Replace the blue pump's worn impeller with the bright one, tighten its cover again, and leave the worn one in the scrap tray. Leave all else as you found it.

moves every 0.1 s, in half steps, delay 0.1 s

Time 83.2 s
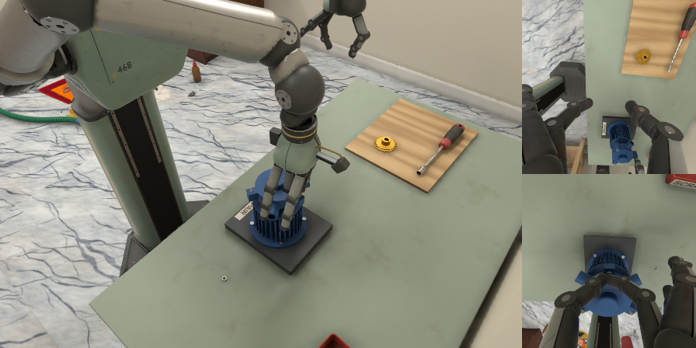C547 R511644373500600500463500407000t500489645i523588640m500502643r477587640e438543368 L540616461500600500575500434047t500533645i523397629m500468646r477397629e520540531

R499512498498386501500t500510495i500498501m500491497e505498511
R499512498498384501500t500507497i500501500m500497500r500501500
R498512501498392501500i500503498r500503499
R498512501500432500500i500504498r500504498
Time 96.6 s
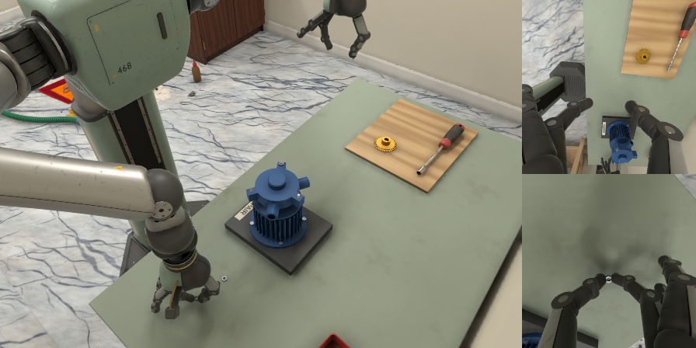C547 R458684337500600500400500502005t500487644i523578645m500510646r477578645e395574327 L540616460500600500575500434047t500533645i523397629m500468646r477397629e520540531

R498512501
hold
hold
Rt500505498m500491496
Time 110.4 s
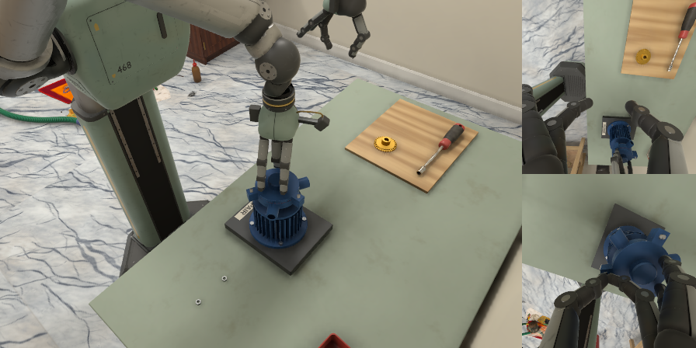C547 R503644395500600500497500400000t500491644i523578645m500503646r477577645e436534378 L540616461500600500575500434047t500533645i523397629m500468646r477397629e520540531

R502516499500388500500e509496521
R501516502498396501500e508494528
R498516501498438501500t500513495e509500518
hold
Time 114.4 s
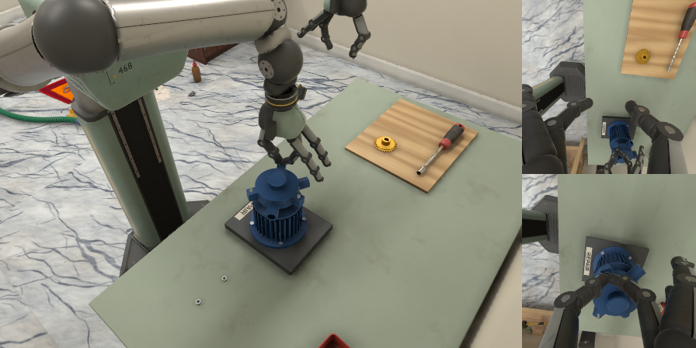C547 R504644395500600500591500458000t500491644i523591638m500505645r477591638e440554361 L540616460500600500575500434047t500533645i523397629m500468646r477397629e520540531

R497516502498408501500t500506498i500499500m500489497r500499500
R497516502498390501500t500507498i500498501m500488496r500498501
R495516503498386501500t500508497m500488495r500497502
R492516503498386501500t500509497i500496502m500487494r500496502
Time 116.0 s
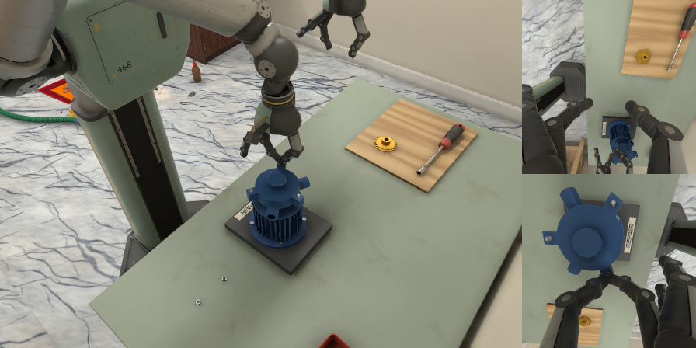C547 R502644396501600500406501534000t500492644i523578645m500504645r477578645e436533378 L540616461500600500575500434047t500533645i523397629m500468646r477397629e520540531

R497516492498386501500e507508500
R497516492498386501500e509510499
R500516493498386501500e511512495
R501516494498384501500e510508501
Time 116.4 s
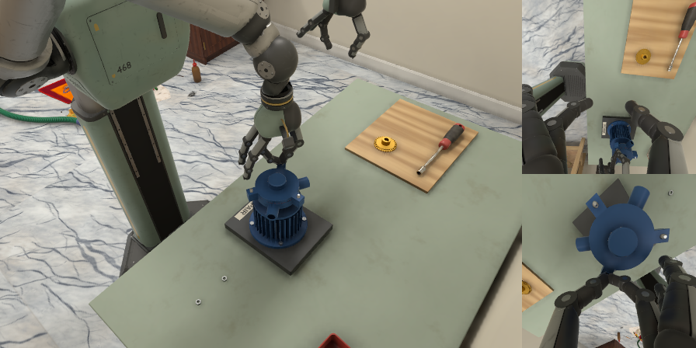C547 R502644396500600500412500452000t500492644i523578645m500504645r477577645e436533378 L540616461500600500575500434047t500533645i523397629m500468646r477397629e520540531

R501516494498386501500e509508503
R502516496498388501500e509508503
R501516497498388501500e509512499
R502516499498386501500e509514496
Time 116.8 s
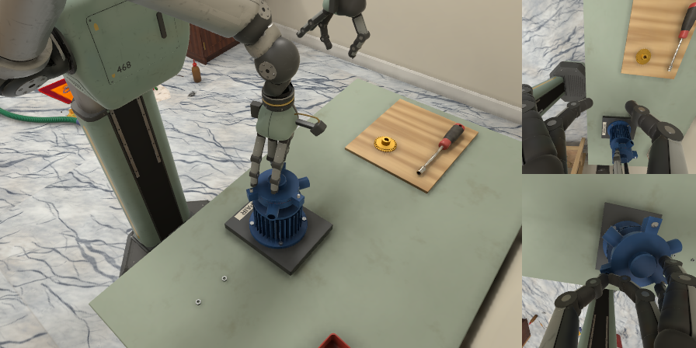C547 R502644395500600500475500403000t500492644i523578645m500504646r477577645e436533379 L540616461500600500575500434047t500533645i523397629m500468646r477397629e520540531

R502516499498384501500e509508503
R501516502500384500500e509496521
R501516502500396500500m500481490
R498516501498436501500
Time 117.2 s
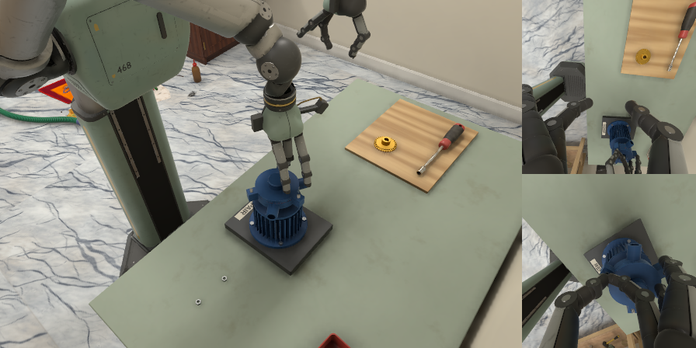C547 R503644395500600500553500415000t500492644i523578645m500504646r477577645e436531382 L540616460500600500575500434047t500533645i523397629m500468646r477397629e520540531

hold
hold
hold
R497502502
R495490503500506500500
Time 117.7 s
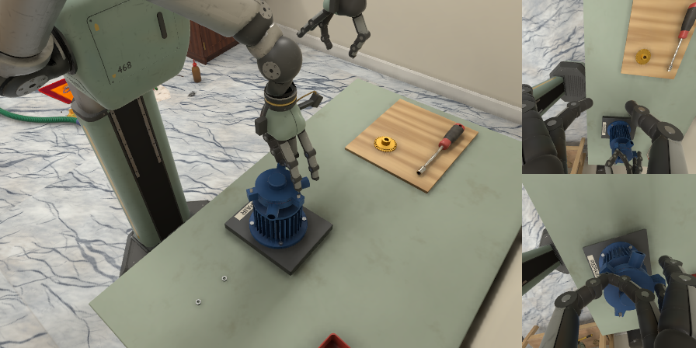C547 R503644395500600500561500421000t500492644i523578645m500504646r477577645e436531383 L540616461500600500575500434047t500533645i523397629m500468646r477397629e520540531

R495488503502544499500m500480490
R494490502502586499500t500512495
R492496498500606500500m500481490
R494498499500610500500
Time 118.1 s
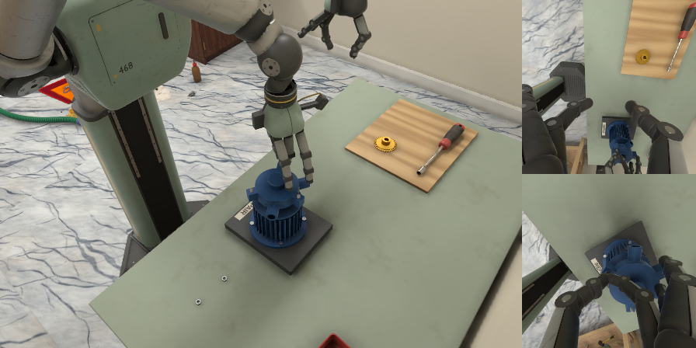C547 R503642395500600500522500402000t500491644i523578645m500503646r477577645e435533378 L540616461500600500575500434047t500533645i523397629m500468646r477397629e520540531

R496500500502610499500
R496500500502610499500
R496500500500612500500
R497500502500610500500t500506497i500494503m500490495r500494502
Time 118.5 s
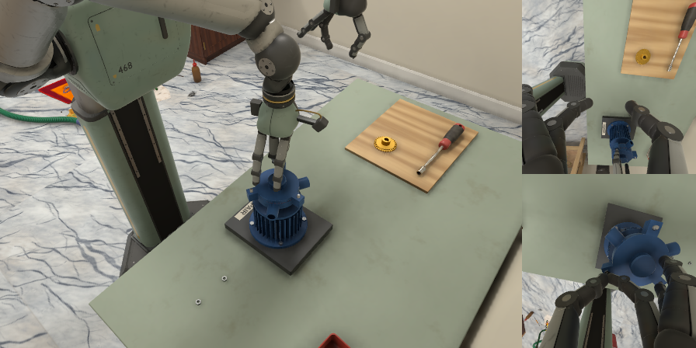C547 R503642395500600500443500418000t500491644i523578645m500503646r477577645e436538371 L540616460500600500575500434047t500533645i523397629m500468646r477397629e520540531

R497500502500610500500t500502499i500498501m500497498r500499501e508524483
R497500502500612500500i500505498r500506498
R497500502500610500500t500502499i500511495r500511495
R496500500500610500500i500511494m500496498r500511495
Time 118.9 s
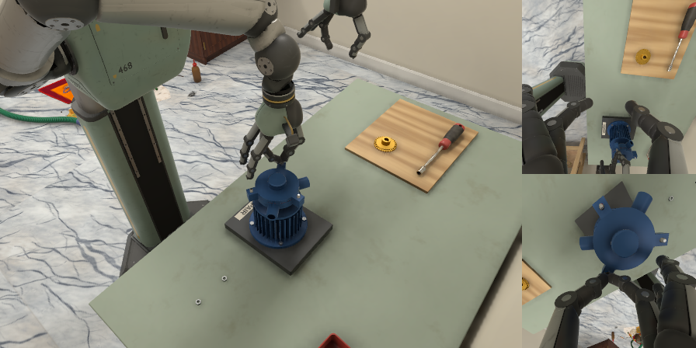C547 R502642396500600500400500498000t500491645i523581644m500505646r477581644e438544367 L540616461500600500575500434047t500533645i523397629m500468646r477397629e520540531

R497500499500610500500t500502499i500508495r500508495
R497500502502612499500i500506497r500505497e509526487
R497500502502612499500t500502499i500504498r500503498
R497498502500612500500e506506501
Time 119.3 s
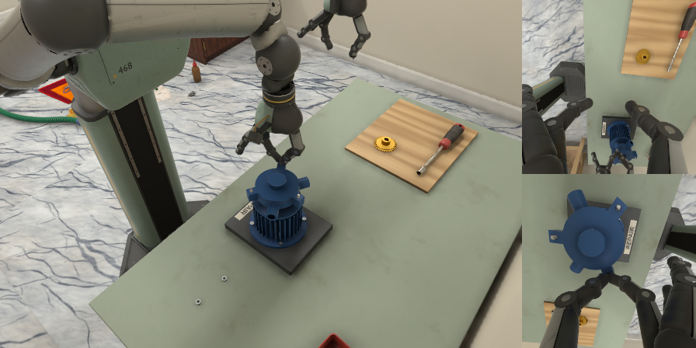C547 R502643396500600500431500573000t500490645i523590639m500505646r477589639e439550363 L540616460500600500575500434047t500533645i523397629m500468646r477397629e520540531

R498498501500610500500e504494509
R498500501500610500500t500502499r500501499e504498507
R498500501502610499500e504502502
R499498498502610499500e503504501
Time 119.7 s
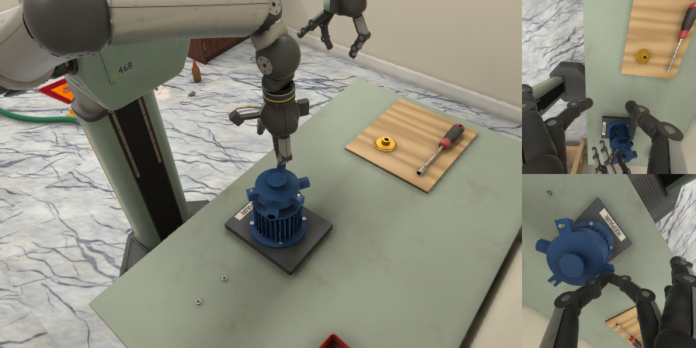C547 R503643396500600500507500600000t500490645i523590639m500505646r477590638e439549364 L540616461500600500575500434047t500533645i523397629m500468646r477397629e520540531

R499498498500612500500e504504502
R499500498500612500500e504504502
R497500499500612500500e504502502
R497500499502610499500e503504501
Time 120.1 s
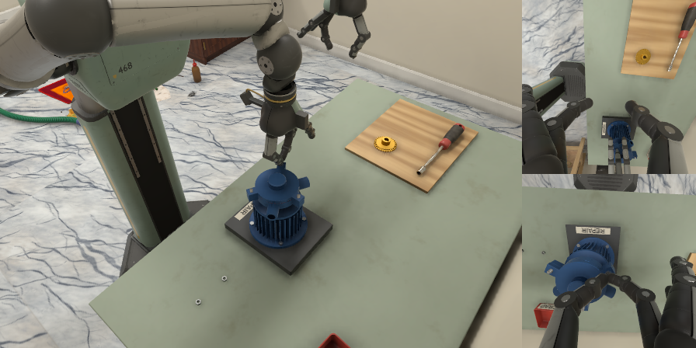C547 R503643396500600500572500569000t500490645i523590639m500505646r477591638e439549364 L540616460500600500575500434047t500533645i523397629m500468646r477397629e520540531

R497498499502610499500m500497499e501498502
R497498499502612499500e502504499
R496498498500610500500
R496502498500604500500
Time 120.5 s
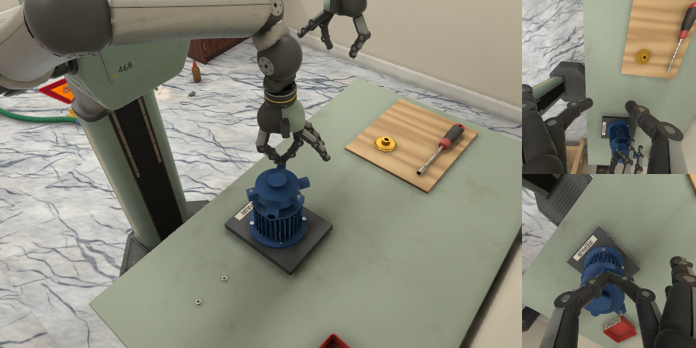C547 R503643396500600500600500494000t500490644i523590639m500505646r477591638e439551363 L540616460500600500575500434047t500533645i523397629m500468646r477397629e520540531

R496512498500566500500
R497522499500516500500
R496520500500456500500t500502499e504498507
R494518502498410501500t500504498i500501499m500495499r500501500e501484513
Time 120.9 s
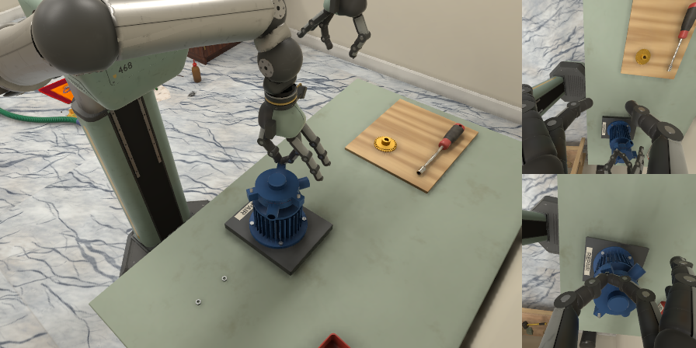C547 R504644395500600500592500461000t500490645i523590639m500503644r477591638e440553362 L540616461500600500575500434047t500533645i523397629m500468646r477397629e520540531

R494518502498392501500t500509496i500499500m500488495r500499501e501482516
R492518503499386503500t500513494i500495503m500484492r500494504e501484516
R491516501499384503500i500493504m500484493r500493504e503492512
R491516501498384501500r500493504e503492512
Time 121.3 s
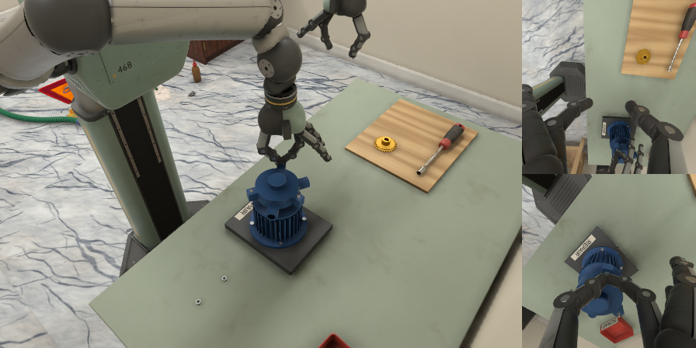C547 R504644396501600500593500538000t500490644i523588640m500503644r477588640e439548365 L540616461500600500575500434047t500533645i523397629m500468646r477397629e520540531

R490516499498386501500t500508498i500495503m500490498e501486516
R492516498498388501500t500500501i500518487m500506503r500518487e501482521
R492516498499386503500t500503501m500505503r500519487e502480522
R493516497499384503500e502482522
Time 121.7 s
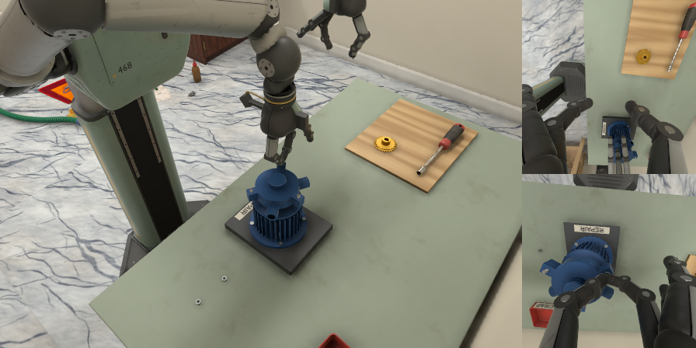C547 R503644396501600500535500594000t500490645i523591638m500503644r477592637e438542369 L540616461500600500575500434047t500533645i523397629m500468646r477397629e520540531

R493516497498384501500t500503500m500505503e501482523
R492516498498386501500t500504498i500501500m500497500r500499500e500482526
R492516498498386501500i500498502r500497502e501482528
R493516497498386501500i500495504r500496504e501482528
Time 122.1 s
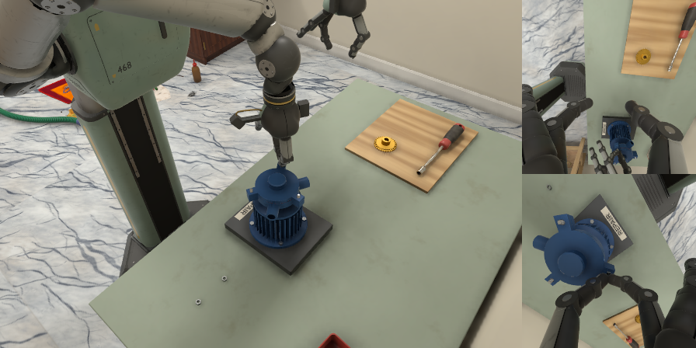C547 R503644396500600500453500589000t500491645i523602629m500504643r477601631e437536375 L540616461500600500575500434047t500533645i523397629m500468646r477397629e520540531

R495516496498386501500i500494505r500496504e502484529
R494514494498386501500i500494505r500495504e506492520
R495514496498388501500t500504498i500495504r500497503e507502507
R497514495498388501500t500505498i500495503m500495499e507506500
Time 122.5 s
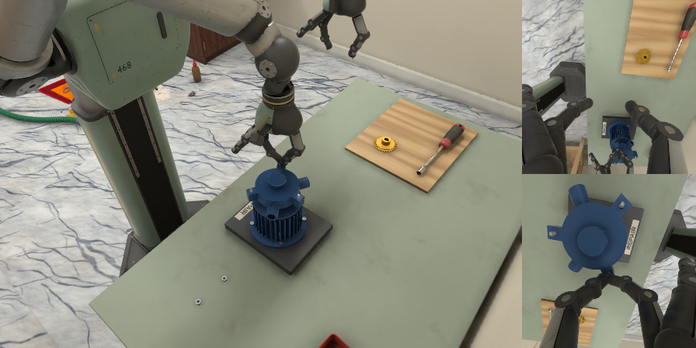C547 R503644396500600500401500516000t500491644i523595636m500504643r477595635e436533379 L540616461500600500575500434047t500533645i523397629m500468646r477397629e520540531

R497514495498384501500t500506498i500497502m500494499r500497502e508510497
R496514493498386501500t500507497i500496503m500493498r500497502e507512496
R497514495498388501500i500495503m500492498r500497502e507506503
R497514495498386501500t500508496i500495503m500491497r500496503e507506503
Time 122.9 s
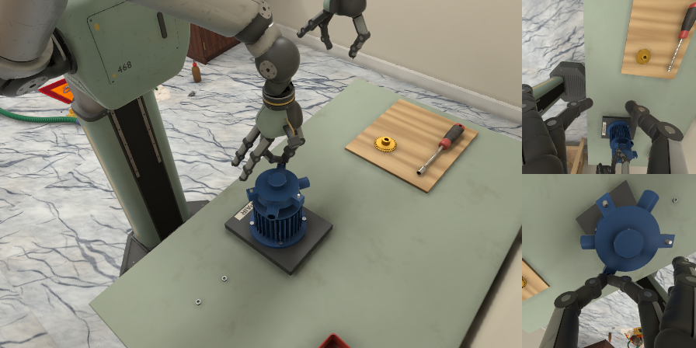C547 R503644396500600500422500437000t500491644i523590639m500503643r477593637e436533379 L540616461500600500575500434047t500533645i523397629m500468646r477397629e520540531

R497514495498386501500t500509496i500496502m500490497r500495503e508506502
R498512494498388501500t500510495i500495503m500489496r500495503e508510497
R500512496498388501500t500511495i500494503m500488496r500496502e508510497
R501512497498386501500i500494503m500488495r500495503e508506505
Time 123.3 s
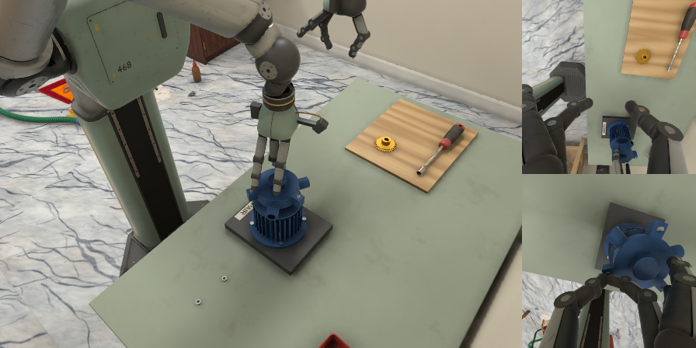C547 R503644395500600500494500400000t500491644i523584642m500503642r477587641e436534378 L540616461500600500575500434047t500533645i523397629m500468646r477397629e520540531

R501512497498386501500i500495502r500494503
R499512498497392499500i500496502
R499512498499430498500r500496502
Rr500496502
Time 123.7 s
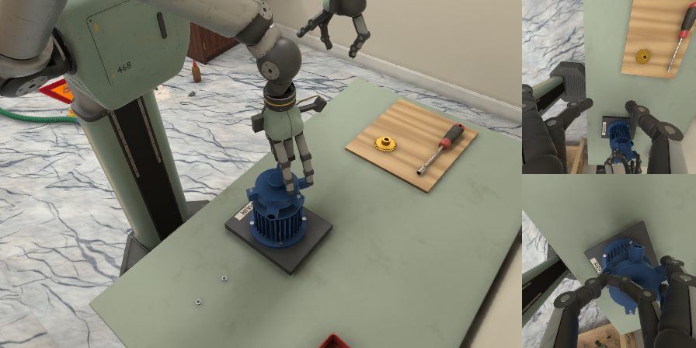C547 R503644395500600500557500418000t500491644i523579644m500503642r477582643e436531383 L540616461500600500575500434047t500533645i523397629m500468646r477397629e520540531

hold
Rr500497501
R499510498
R499498498
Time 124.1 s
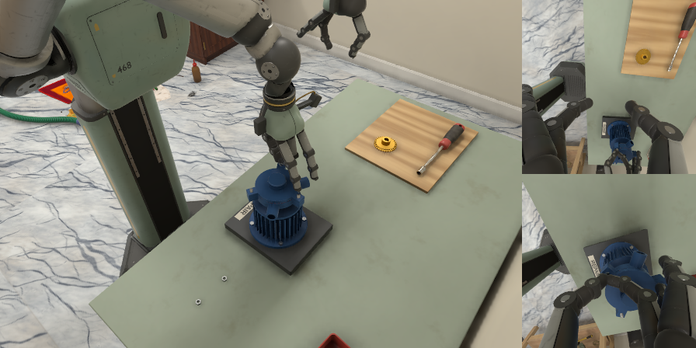C547 R503644395500600500561500421000t500490644i523578645m500502642r477578645e436531383 L540616461500600500575500434047t500533645i523397629m500468646r477397629e520540531

R501486497500506500500
R498486497500544500500
R493490497500586500500
R492496498502606499500m500487494
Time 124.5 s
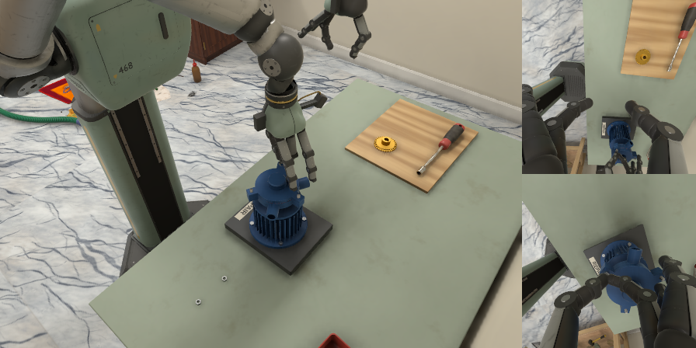C547 R503642395500600500532500405000t500491644i523578645m500504644r477577645e435532380 L541616460500600500575500434047t500533645i523397629m500468646r477397629e520540531

R493500500502610499500
R494500502500612500500
R494500502500612500500
R494500502500612500500t500508497i500496501m500490496r500497501
